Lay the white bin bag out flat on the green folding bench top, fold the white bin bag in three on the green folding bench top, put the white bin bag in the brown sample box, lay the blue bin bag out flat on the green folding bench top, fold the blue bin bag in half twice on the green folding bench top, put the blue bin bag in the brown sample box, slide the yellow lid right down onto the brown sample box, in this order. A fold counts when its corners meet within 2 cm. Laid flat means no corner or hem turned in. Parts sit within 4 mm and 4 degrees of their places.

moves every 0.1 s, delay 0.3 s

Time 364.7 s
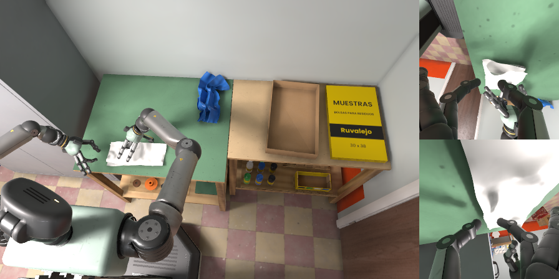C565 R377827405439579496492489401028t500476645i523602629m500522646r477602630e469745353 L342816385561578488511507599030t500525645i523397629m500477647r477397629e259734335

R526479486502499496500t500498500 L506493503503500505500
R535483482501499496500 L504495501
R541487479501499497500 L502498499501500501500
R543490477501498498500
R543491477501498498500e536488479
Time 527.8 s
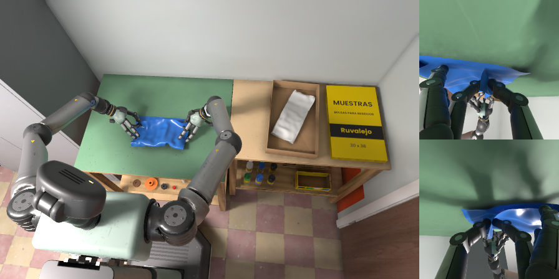C565 R451831428429571501492493401000t500495645i523590638m500512646r477591638e506741357 L388831434570570489508507599000t500506646i523421645m500491649r477413641e317742375

hold
hold
hold
hold
hold
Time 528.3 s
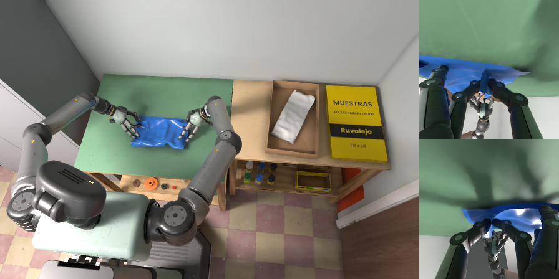C565 R451831428429571501492493401000t500495645i523590638m500512646r477591638e506741357 L388831434570570489508507599000t500506646i523421645m500491649r477413641e317742375

hold
hold
hold
hold
hold
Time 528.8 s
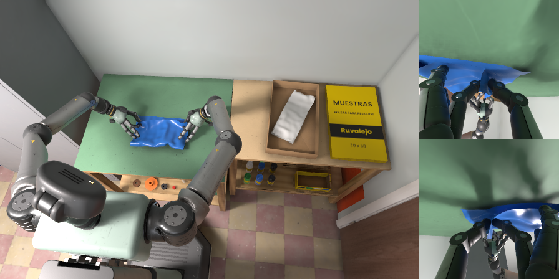C565 R451831428429571501492493401000t500495645i523590638m500512646r477591638e506741357 L388831434570570489508507599000t500506646i523421645m500491649r477413641e317742375

hold
hold
hold
hold
hold
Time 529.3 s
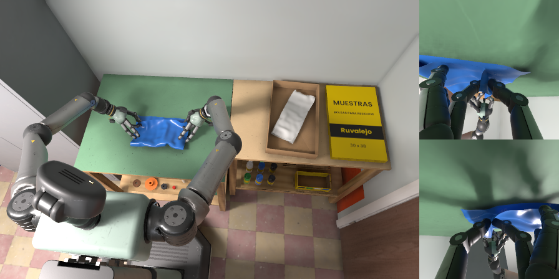C565 R451831428429571501492493401000t500495645i523590638m500512646r477591638e506741357 L388831434570570489508507599000t500506646i523421645m500491649r477413641e317742375

hold
hold
hold
hold
hold
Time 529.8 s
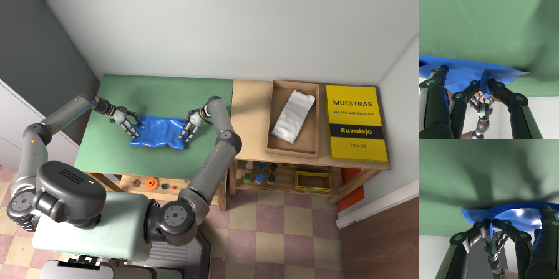C565 R451831428429571501492493401000t500495645i523590638m500512646r477591638e506741357 L388831434570570489508507599000t500506646i523421645m500491649r477413641e317742375

hold
hold
hold
hold
hold
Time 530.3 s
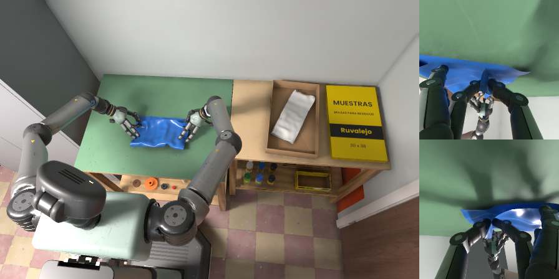C565 R451831428429571501492493401000t500495645i523590638m500512646r477591638e506741357 L388831434570570489508507599000t500506646i523421645m500491649r477413641e317742375

hold
hold
hold
hold
hold
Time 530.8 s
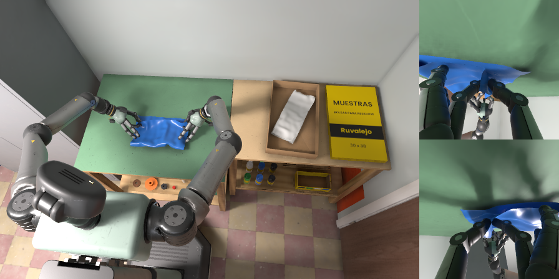C565 R451831428429571501492493401000t500495645i523590638m500512646r477591638e506741357 L388831434570570489508507599000t500506646i523421645m500491649r477413641e317742375

hold
hold
hold
hold
hold
hold
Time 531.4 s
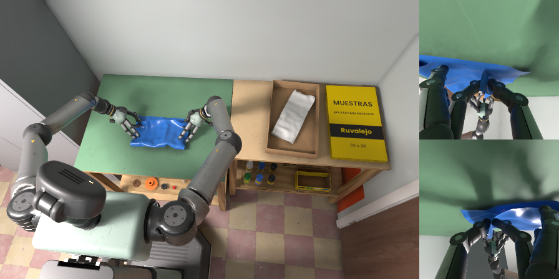C565 R451831428429571501492493401000t500495645i523590638m500512646r477591638e506741357 L388831434570570489508507599000t500506646i523421645m500491649r477413641e317742375

hold
hold
hold
hold
hold
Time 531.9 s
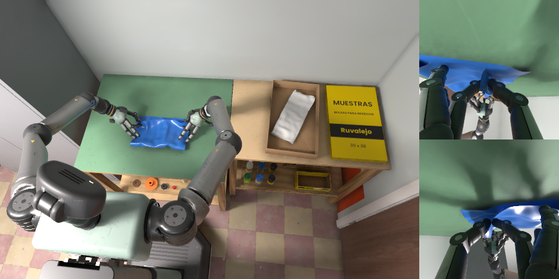C565 R451831428429571501492493401000t500495645i523590638m500512646r477591638e506741357 L388831434570570489508507599000t500506646i523421645m500491649r477413641e317742375

hold
hold
hold
hold
hold
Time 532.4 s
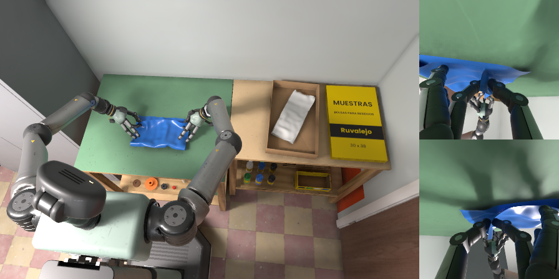C565 R451831428429571501492493401000t500495645i523590638m500512646r477591638e506741357 L388831434570570489508507599000t500506646i523421645m500491649r477413641e317742375

hold
hold
hold
hold
hold
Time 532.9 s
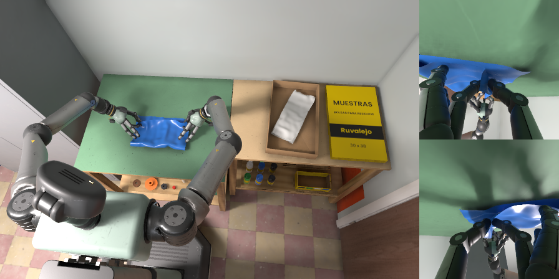C565 R451831428429571501492493401000t500495645i523590638m500512646r477591638e506741357 L388831434570570489508507599000t500506646i523421645m500491649r477413641e317742375

hold
hold
hold
hold
hold
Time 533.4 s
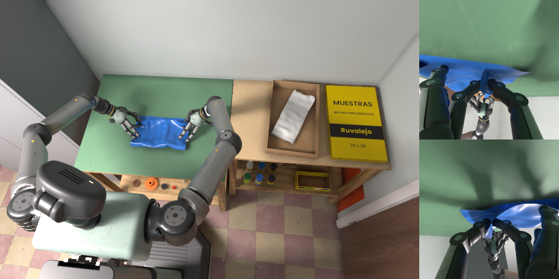C565 R451831428429571501492493401000t500495645i523590638m500512646r477591638e506741357 L388831434570570489508507599000t500506646i523421645m500491649r477413641e317742375

hold
hold
hold
hold
hold
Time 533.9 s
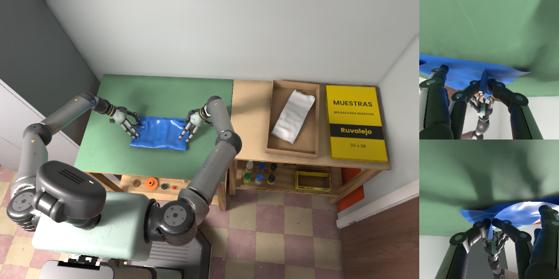C565 R451831428429571501492493401000t500495645i523590638m500512646r477591638e506741357 L388831434570570489508507599000t500506646i523421645m500491649r477413641e317742375

hold
hold
hold
hold
hold
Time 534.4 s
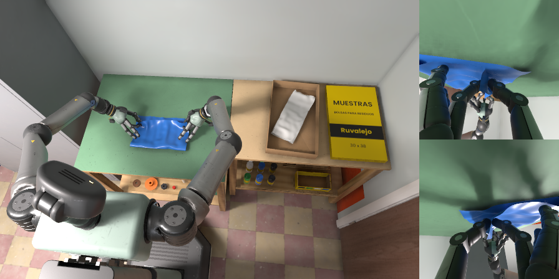C565 R451831428429571501492493401000t500495645i523590638m500512646r477591638e506741357 L388831434570570489508507599000t500506646i523421645m500491649r477413641e317742375

hold
R499497498 L500497499501500500500
R499495498502500500500 L500495499
R500492499503501500500 L500492500503500500500
R501490500504501499500 L500489501504500499500
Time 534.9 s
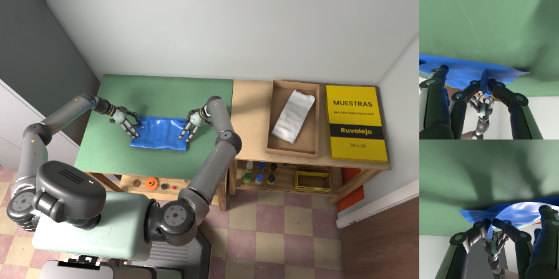C565 R451831428429571501492493401000t500495645i523590638m500512646r477591638e506741357 L388831434570570489508507599000t500506646i523421645m500491649r477413641e317742375

R499490501504500499500 L499489503504500499500
R499492503503500500500 L498492505503500500500
R498495506 L498496508
R498498507 L498499509
R498502506 L499502509
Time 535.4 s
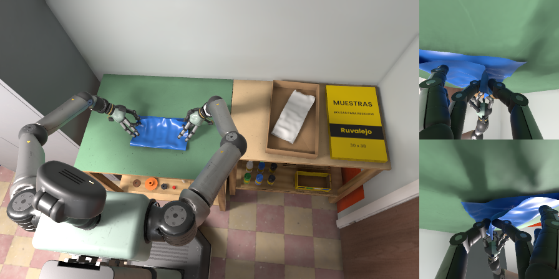C565 R450827428430571505492499400000t500495645i523590638m500512646r477591638e511739354 L388827436571570493508502600000t500506646i523421645m500491649r477413641e314741374

R499505504499500500500 L499504507499500500500
R498507502498500500500 L499506504
R499506502498500500500 L499507503499500500500
R499505500 L499506501498500500500
R499503499 L500503500
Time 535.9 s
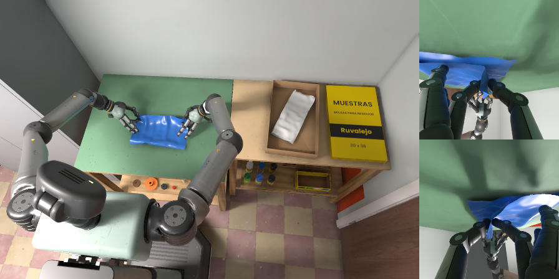C565 R449828432429571505492499400000t500495645i523590638m500512646r477591638e506740357 L386827441570571493508501600000t500506646i523421645m500491649r477413641e320740376

hold
R500499498500500500500
R500499498
hold
hold
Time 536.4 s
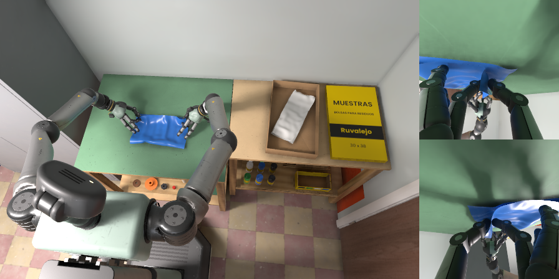C565 R449830433429571504492497400000t500495645i523590638m500512646r477591638e502741359 L386830442570570492508504600000t500506646i523421645m500491649r477413641e325742377

hold
L500499497
hold
hold
L500498498
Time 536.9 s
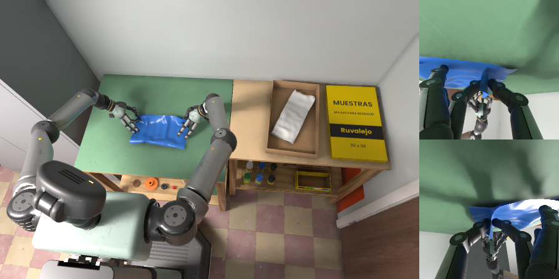C565 R449830433429571503492497400000t500495645i523590638m500512646r477591638e502741359 L386830442570570492508504600000t500506646i523421645m500491649r477413641e325742377

hold
hold
hold
hold
hold
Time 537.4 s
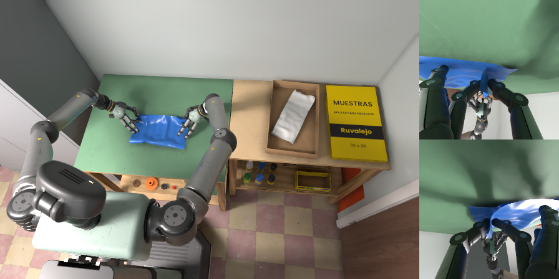C565 R449830433429571503492497400000t500495645i523590638m500512646r477591638e502741359 L386830442570570492508504600000t500506646i523421645m500491649r477413641e324742377

hold
hold
hold
hold
hold
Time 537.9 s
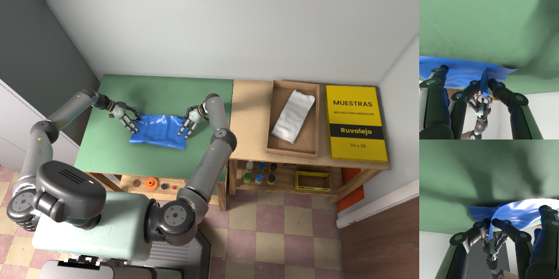C565 R449830433429571503492497400000t500495645i523590638m500512646r477591638e502741359 L386830442570570492508503600000t500506646i523421645m500491649r477413641e324742377

hold
hold
hold
hold
hold
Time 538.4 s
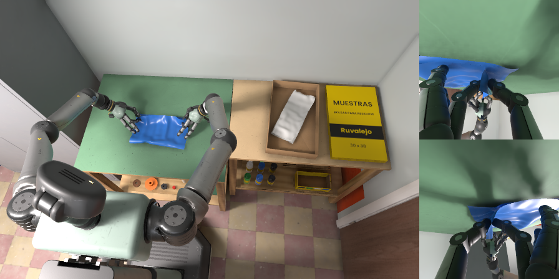C565 R449830433429571503492497400000t500495645i523590638m500512646r477591638e502741359 L386830442570570492508503600000t500506646i523421645m500491649r477413641e324742377

hold
hold
hold
hold
hold
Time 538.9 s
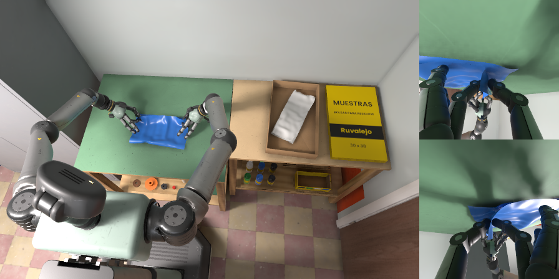C565 R449830433429571503492497400000t500495645i523590638m500512646r477591638e502741359 L386830442570570492508503600000t500506646i523421645m500491649r477413641e324742377

hold
hold
hold
hold
hold
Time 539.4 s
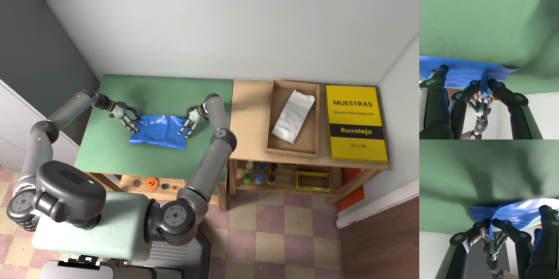C565 R449830433429571503492497400000t500495645i523590638m500512646r477591638e502741359 L386830442570570492508503600000t500506646i523421645m500491649r477413641e324742377

hold
hold
hold
hold
Rt500502499i500501499m500496499r500501499 Lt500492496i500498499m500513494r500496497
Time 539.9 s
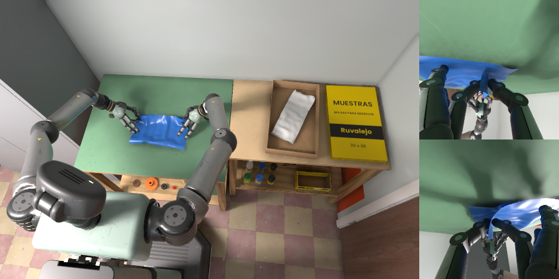C565 R449830433429571503492497400000t500495645i523590638m500512646r477591638e502741359 L386830442570570492508503600000t500506646i523421645m500491649r477413641e324742377

Rt500494500i500506496m500501500r500506496 Lt500502498i500489494m500503496
Rt500485500i500508494m500507500r500510492 Lt500513499i500486492m500492498r500489492
R500499499t500483500i500508494m500509500r500510492 L500500499501500500500t500517499i500482487m500488498
R500500499501500500500i500507495r500505496 Lt500516500i500486489m500487500
Ri500504497 L500499498501499500500t500509500i500490492m500493500
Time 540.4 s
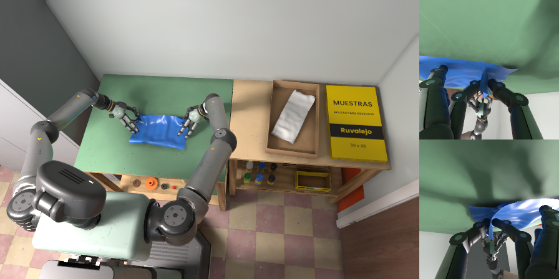C565 R449830433429571503492497400000t500494645i523592637m500512646r477593637e502741359 L386830442570570492508503600000t500506646i523418644m500491648r477413641e324742377

R500499498501500500500i500503498r500503497 L500499498r500496496
R500499499 L500499498501500500500r500496496
R500500499501500500500 L501499499
R500500500502500500500 L501499500501500500500r500498498
R500500501 L501500501502500500500
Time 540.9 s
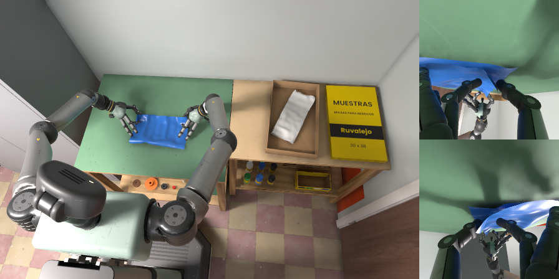C565 R449831434429571504492498400025t500478645i523602630m500521647r477601630e502741359 L386830442570571493507502600026t500522645i523398630m500479646r477402634e323742377

R500500503501500499500 L500500503
R500501506501500499500 L500501507501500500500r500496497
R501500509501500500500 L502501510501500499500
R501500511 L502500511501500500500r500495496
R501498512501501500500 L501498511r500496496
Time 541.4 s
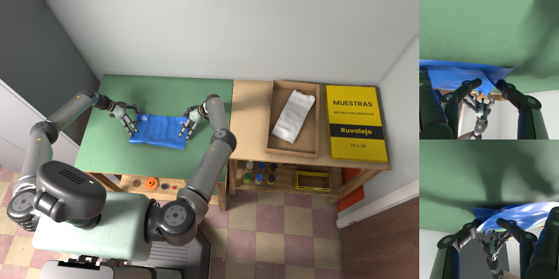C565 R449831435430571506492500400026t500477645i523603629m500521647r477603629e501742359 L386831444570571495508500600026t500523645i523398629m500479646r477405635e324742377

R501494510 L501494510r500496497
R501489507 L501489507
R499482503 L501482503
R499477498t500498500m500501500 L500477498t500502500m500498500
R498475490500500498500t500496500m500504500 L499475489501500502500t500504500m500496500
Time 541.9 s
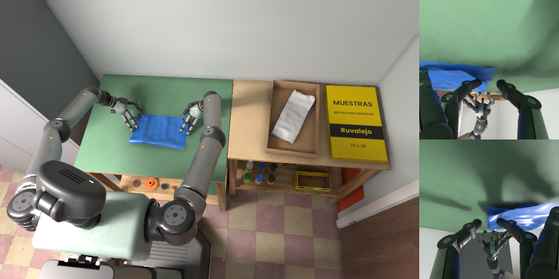C565 R450831442430571507492501400026t500477645i523603629m500521647r477603629e491743363 L387831451571571495508499600026t500523645i523398629m500479646r477400632e337744379

R495474481500500495500 L499474480501500505500
R493475471499501492500 L499475468501500508500
R491476463499501489500e536487482 L499476460501501510500
R489477458499501488500e530488482 L499476455502502512500e465486487
R489477457499501487500 L499477453502502513500
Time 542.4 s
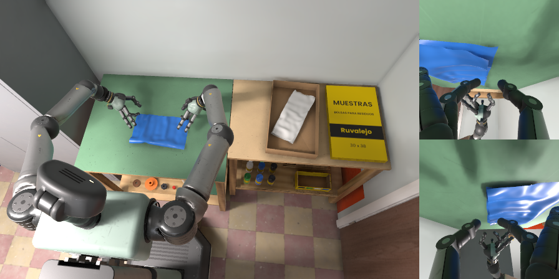C565 R449820440433573507491502400031t500475645i523603629m500524647r477603629e501735361 L387819449568573496508498600031t500526645i523398629m500476646r477398629e325735379

R490480460499500488500 L499480456501501512500
R490483465499500490500 L500483461501501510500
R493487474499501492500 L500488471501501508500
R495492483499500495500 L500491482500501505500
R498496491 L501496490
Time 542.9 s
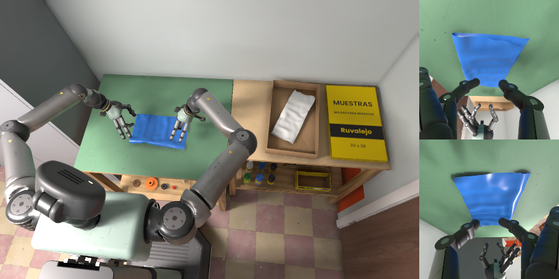C565 R445809421449586509489503401034t500474645i523603629m500525647r477603629e519727351 L386808428552586498510496599034t500527645i523398629m500475646r477398629e304727371

hold
R500500499500500500500 L500499499
hold
hold
hold
